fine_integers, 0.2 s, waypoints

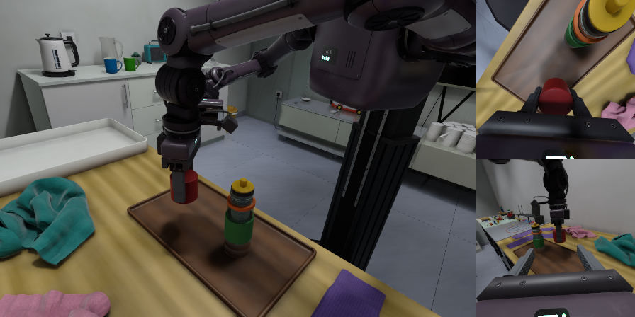R 453 -101 179, 33 93 -14, 94 -34 0, 85. L 537 88 117, 0 -1 -100, 44 90 0, 54. Base. Camera 622 545 427, -36 -81 -46, -93 37 7
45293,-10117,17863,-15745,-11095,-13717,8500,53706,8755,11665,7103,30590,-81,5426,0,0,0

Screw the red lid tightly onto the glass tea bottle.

44259,-5088,16339,-15759,-11093,-13716,8500,52940,9521,16404,4520,31092,-53,4441,0,-4,1
